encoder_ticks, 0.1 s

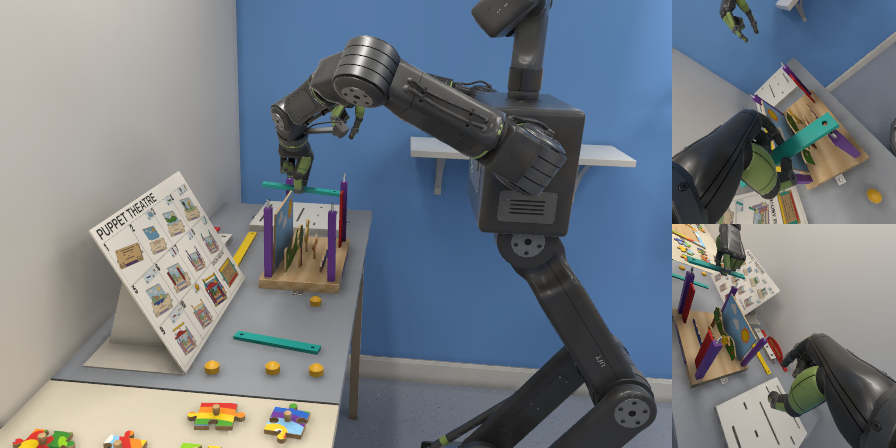R joints 95 95 -81 94 126 -65 -46, 422 -460 1099, 20 18 -96, 74 62 27, 26, tips 16 18 124, 15 75 126, 7 43 74, -10 41 66, -21 39 60. L joints 119 15 -125 88 -30 37 128, 476 -47 1035, 7 -1 -100, 0 100 -1, 10, tips 18 -29 106, 18 -64 108, 6 -45 62, -10 -42 56, -22 -42 51. Torso joints 430. Base. Camera 260 1255 1413, 10 -94 -32, -99 -11 2
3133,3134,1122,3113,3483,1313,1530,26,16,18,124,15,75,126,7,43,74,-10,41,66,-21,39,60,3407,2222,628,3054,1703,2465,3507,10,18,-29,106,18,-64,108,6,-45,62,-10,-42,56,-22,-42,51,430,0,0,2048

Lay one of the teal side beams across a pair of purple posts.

3134,3134,1122,3113,3484,1313,1529,26,15,18,124,15,75,126,6,43,73,-10,41,66,-21,39,60,3400,2223,626,3058,1700,2454,3503,0,18,-34,104,19,-56,104,6,-45,62,-10,-41,57,-22,-42,51,430,0,0,2048
